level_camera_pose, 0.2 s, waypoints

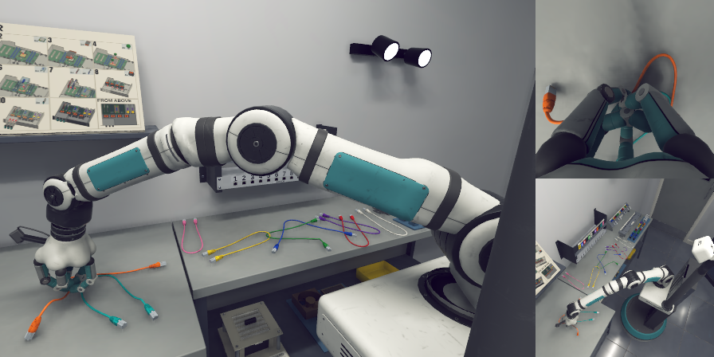R -450 420 540, -27 96 6, 75 17 64, 9, tips 0 5 138, -14 5 114, 7 15 139, -6 15 139, 21 8 89. Base. Camera 1308, 0 27 96, 100 -2 0
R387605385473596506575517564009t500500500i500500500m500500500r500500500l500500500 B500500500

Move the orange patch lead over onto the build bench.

R387608385473596506575517564000t500516483i495501493m495488492r504488493l499499504
